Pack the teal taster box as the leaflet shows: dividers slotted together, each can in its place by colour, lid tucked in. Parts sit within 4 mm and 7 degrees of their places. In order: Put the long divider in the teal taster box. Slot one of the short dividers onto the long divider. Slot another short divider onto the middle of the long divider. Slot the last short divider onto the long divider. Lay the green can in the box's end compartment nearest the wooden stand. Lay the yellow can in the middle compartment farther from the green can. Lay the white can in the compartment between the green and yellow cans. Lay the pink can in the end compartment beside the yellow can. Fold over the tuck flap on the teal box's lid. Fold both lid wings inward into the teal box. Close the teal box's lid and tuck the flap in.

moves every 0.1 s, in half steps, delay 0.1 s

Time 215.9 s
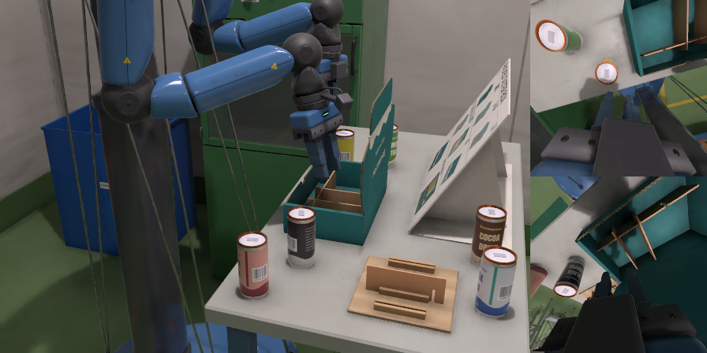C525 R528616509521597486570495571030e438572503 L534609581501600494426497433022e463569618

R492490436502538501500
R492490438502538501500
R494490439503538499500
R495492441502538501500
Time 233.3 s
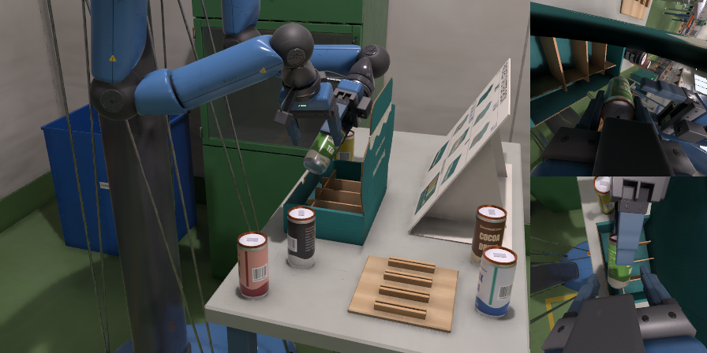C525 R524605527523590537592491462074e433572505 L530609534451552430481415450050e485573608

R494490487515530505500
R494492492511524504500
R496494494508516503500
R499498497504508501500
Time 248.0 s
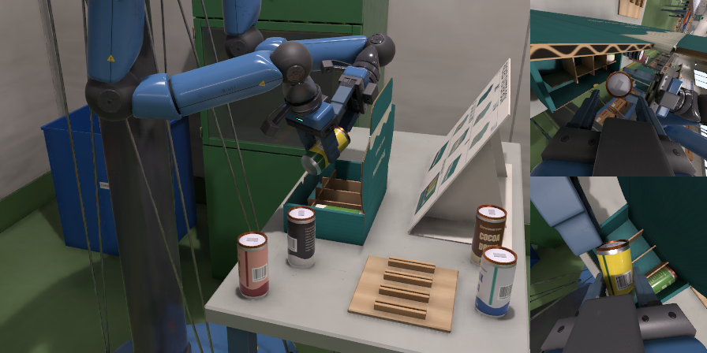C525 R527614530529590534569505428049e432571504 L534604544451552430477415453066e485573607

R507502504497534514500 L491520526500518470500
R507500504497534516500 L492518525500518470500
R509500505495534515500 L490516522500518470500
R510502508495534515500 L490514522500520470500
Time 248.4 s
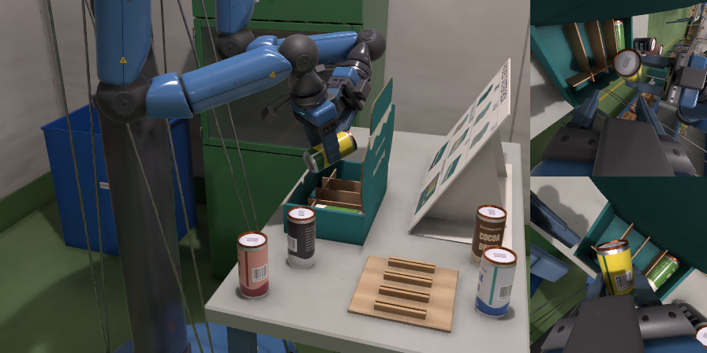C525 R529615532525594522544509411049e438572503 L532608552457563436450424459066e480573608

R508502507495534513500 L490512522500520470500
R509502505495532513500 L488510521499520472500
R508504507497532516500 L489510520499520472500
R509504505497534516500 L489510520502520471500
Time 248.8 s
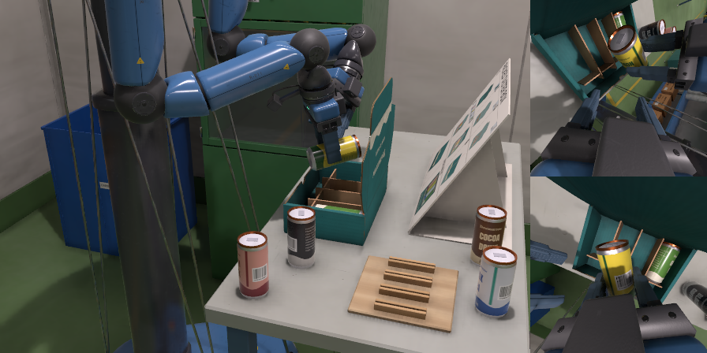C525 R532615533519597512518509402049e445573504 L530611557463572441429437468066e474572610

R511506504495534513500 L489510520502520471500
R513508505495534513500 L490508518499518472500
R515512505495534515500 L490508516498516474500
R520516503495534515500 L493506514500514481500
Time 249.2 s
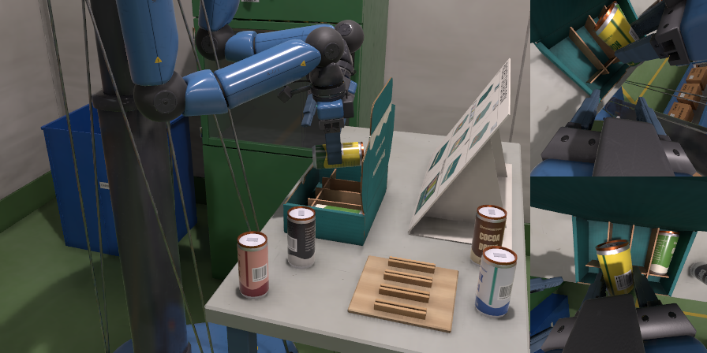C525 R534617534510599505491506401049e453573507 L528613561471579446413455480066e467571611

R525520500496532511500 L494504511500510487500
R522518499497524509500
R515512499498516506500
R509504499499508502500
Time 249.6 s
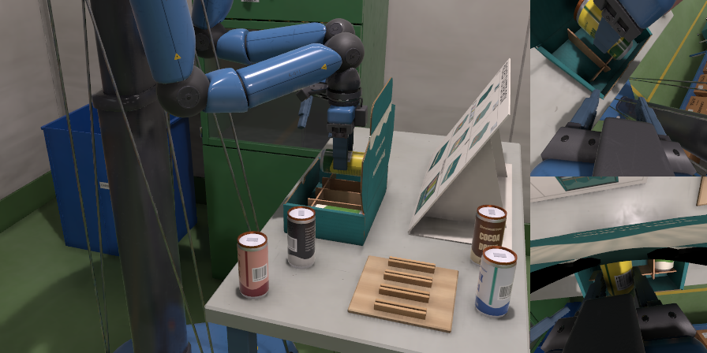C525 R538621535502600501470501405049e463572510 L527614563476582448408464487066e463570612

hold
hold
hold
hold
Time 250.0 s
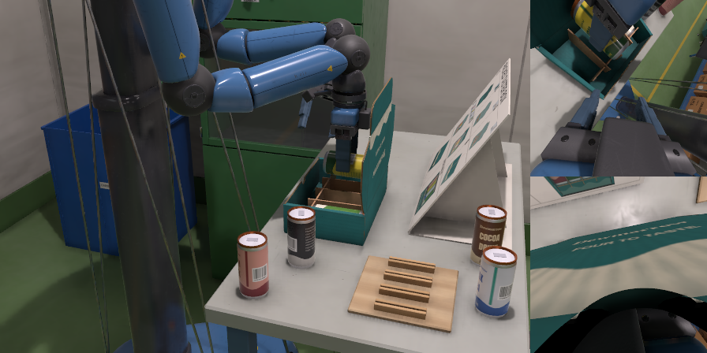C525 R540622535500600500465500406049e464572510 L527614563476582448408464487066e463570612

R504504499498498499500
R510510497
R508516496
R505520498
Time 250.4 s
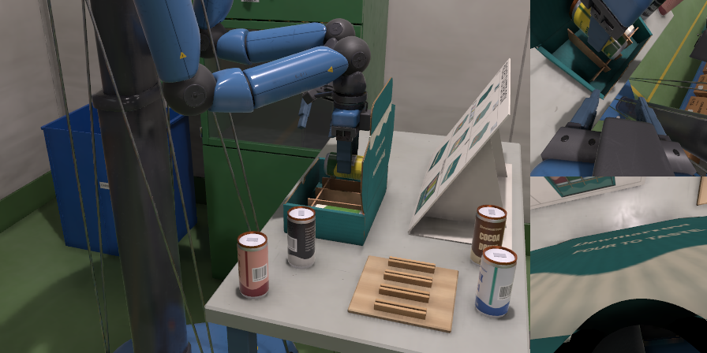C525 R541624534500600499466500406049e465572510 L527614563476582448408464487066e463570612

R502522501
R499522502
R500524500
R500522500
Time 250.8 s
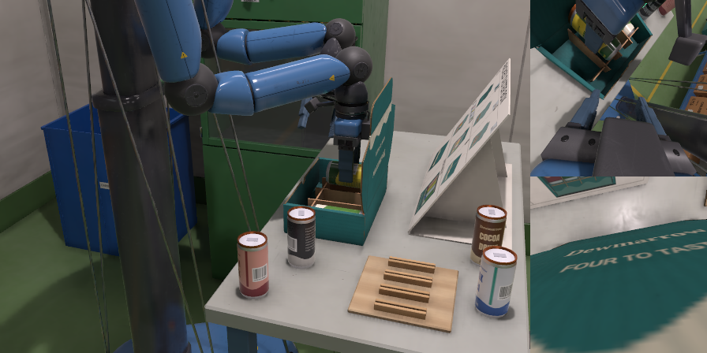C525 R541629534500600499466500406049e465572510 L527614563476582448408464487066e463570612

R500518500
R500512500500498500510
R500506500500498500507
hold
